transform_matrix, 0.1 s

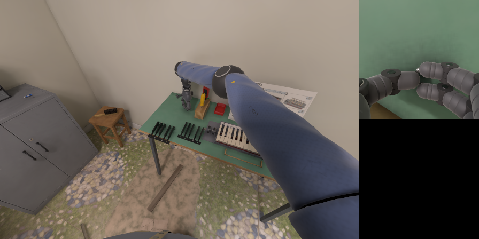R 996 119 11, 5 -3 -100, 88 47 3, 0, tips 0 -11 159, 15 9 160, -15 8 159. Base. Camera 132 7 705, 71 14 -69, 19 -98 -1
matrix: -0.467 0.883 0.049 0.996 0.883 0.468 -0.030 0.119 -0.049 0.029 -0.998 0.011; gripper: 0.000; thumb: 0.000 -0.011 0.159; index: 0.015 0.009 0.160; middle: -0.015 0.008 0.159
base: 0.000 0.000 0.000

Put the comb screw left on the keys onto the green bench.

matrix: -0.467 0.883 0.049 0.995 0.883 0.468 -0.030 0.119 -0.049 0.029 -0.998 0.005; thumb: 0.000 -0.008 0.157; index: 0.015 0.008 0.160; middle: -0.015 0.008 0.160
